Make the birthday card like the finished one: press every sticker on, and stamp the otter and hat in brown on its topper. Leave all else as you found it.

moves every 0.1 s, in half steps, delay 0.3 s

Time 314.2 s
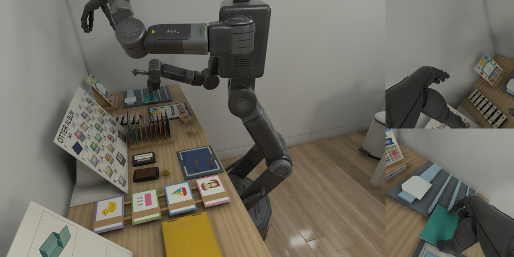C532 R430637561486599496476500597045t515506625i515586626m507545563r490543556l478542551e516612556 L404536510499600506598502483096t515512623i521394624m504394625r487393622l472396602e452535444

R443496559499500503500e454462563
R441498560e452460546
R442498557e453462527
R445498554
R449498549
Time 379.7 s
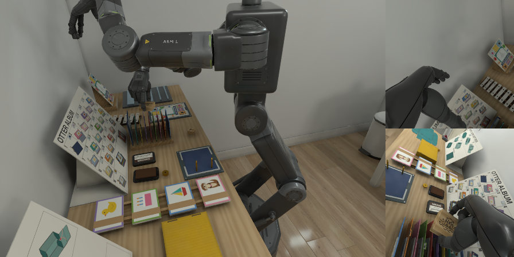C532 R447605464500600499485499401030t517515625i516574625m506545562r490543556l478542551e494589540 L407536475499600506598502481096t515512623i521394624m504394625r487393622l472396602e454535409

hold
hold
hold
hold
R503496501
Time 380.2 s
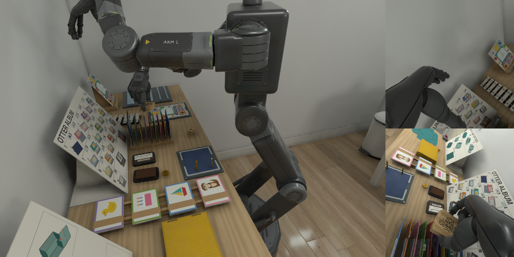C532 R447605465500600499485499401030t517515625i516574625m506545562r490543556l478542551e495589540 L406536476499600505598502481096t515512623i521394624m504394625r487393622l472396602e454535409

R504486516500504500500
R508476537500510500500
R513468563500518500500
R519468585500526500500
R521472602500532500500
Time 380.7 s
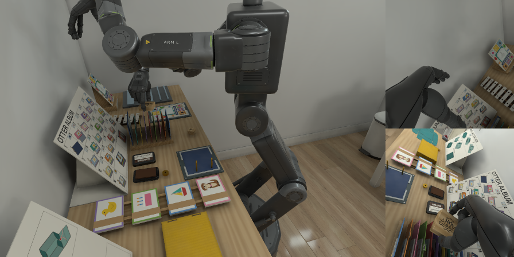C532 R447604466500600499483499401030t517515625i516574625m506545562r490543556l478542551e495589543 L406536475499600506598502481096t515512623i521394624m504394625r487393622l472396602e454535409

R523482610500538500500
R522490608500542500500
R520496603502542499500
R519504596502542499500
R518514590502542499500
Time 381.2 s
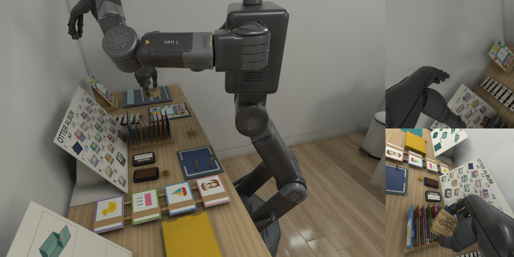C532 R451598490500600499458499409030t517515625i516574625m506545562r490543556l478542551e510587562 L406536476499600506598502481096t515512623i521394624m504394625r487393622l472396602e454535409

R518528583502542499500e585496541
R516542578500540500500e586500532
R515562567500540500500
R513576559502542499500
R512590550502542499500
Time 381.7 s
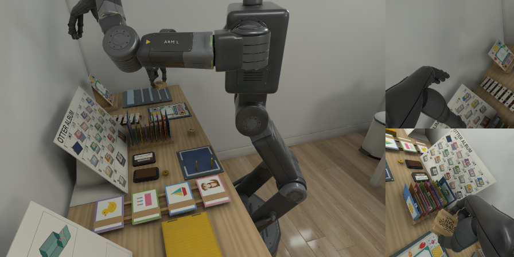C532 R456602514500600499428499431030t517515625i516574625m506545562r490543556l478542551e531585574 L406536476499600506598502481096t515512623i521394624m504394625r487393622l472396602e454535409

R510598545503542501500
R510600540503538501500
R509596538501532502500
R508578532501522502500
R508558523500516500500
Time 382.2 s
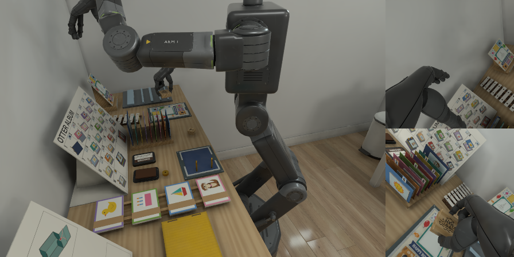C532 R458624528500600499408500461030t517515625i516574625m506545562r490543556l478542551e549589574 L406536476499600506598502481096t515512623i521394624m504394625r487393622l472396602e454535409

R504530512
hold
hold
hold
hold
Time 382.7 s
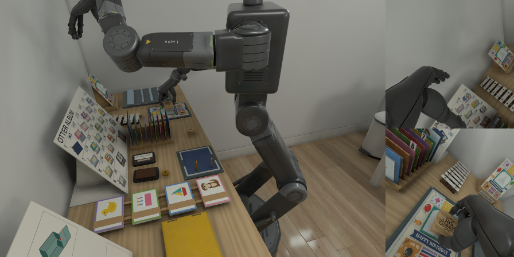C532 R459639534500600499403500476030t517515625i516574625m506545562r490543556l478542551e555592571 L406536476499600505598502481096t515512623i521394624m504394625r487393622l472396602e454535409

hold
R501496497
hold
hold
Rt501530493
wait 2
R501512497
R503524496503498501500
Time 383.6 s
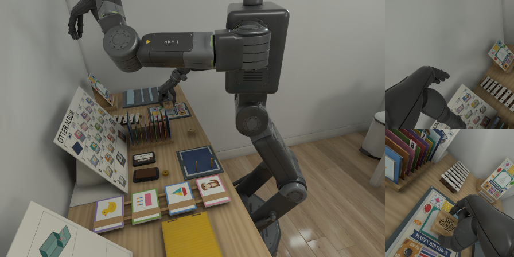C532 R459639534500600499403500476030t516515625i516574625m506545562r490543556l478542551e555592571 L406536476499600505598502481096t515512623i521394624m504394625r487393622l472396602e454535409

R504526498
R502516499
R502512499
R501508497
R501508497
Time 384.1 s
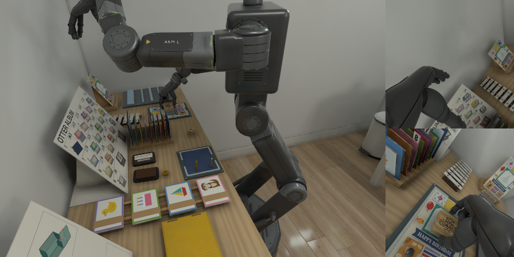C532 R459644534500600500403500475030t516515625i516574625m506545562r490543556l478542551e555594570 L406536476499600505598502481096t515512623i521394624m504394625r487393622l472396602e454535409

R501510497
hold
hold
hold
R503494496
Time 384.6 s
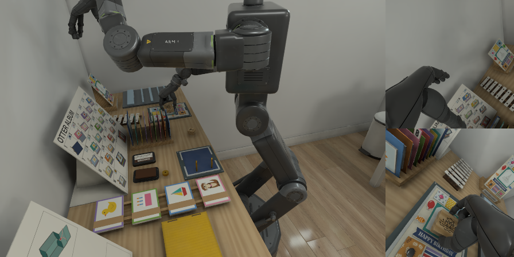C532 R459645534499600501403499475030t515515624i516574625m506545562r490543556l478542551e555594569 L407536476499600506598502481096t515512623i521394624m504394625r487393622l472396602e454535409

R504478495
R512460485500494500500
R523452475500486500500
R530464466500472500500
R530480466500464500500
R527490470500460500500t503530493
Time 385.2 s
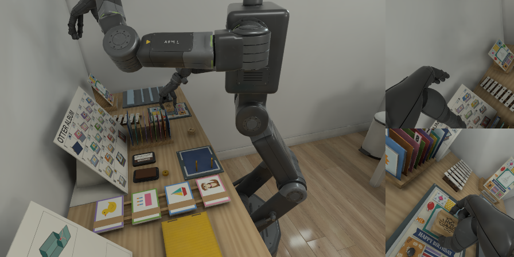C532 R461641532500600500404500472030t515515625i516574625m506545562r490543556l478542551e556592572 L406536476499600505598502481096t515512623i521394624m504394625r487393622l472396602e454535409

R525494474500458500500e494476519
R523496475500458500500
R521496475498460501500
R520496478500460500500
R520498478499460498500
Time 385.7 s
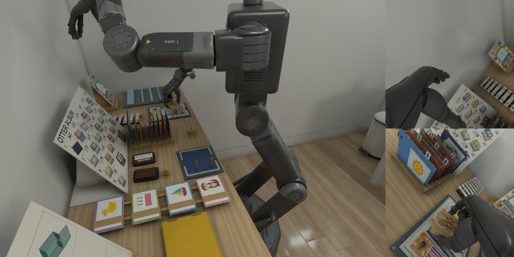C532 R468637525500600501418500443030t516515625i516574625m506545562r490543556l478542551e555585577 L406536476499600505598502481096t515512623i521394624m504394625r487393622l472396602e454535409

R520498478499458498500
R520498478500458500500
R518496479500460500500
R518498479500460500500
R518498479500460500500
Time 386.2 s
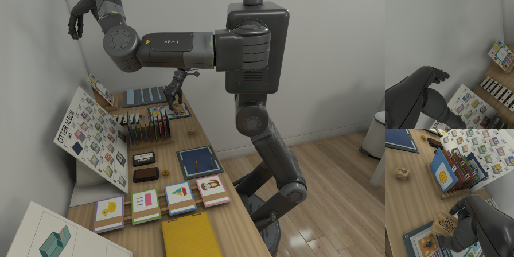C532 R472637520500600500443500418030t516515625i516574625m506545562r490543556l478542551e550582580 L406536476499600505598502481096t515512623i521394624m504394625r487393622l472396602e454535409

R518498479500460500500
R518498479499460498500
R518500479499458498500
R520502478500458500500
R518502479500460500500
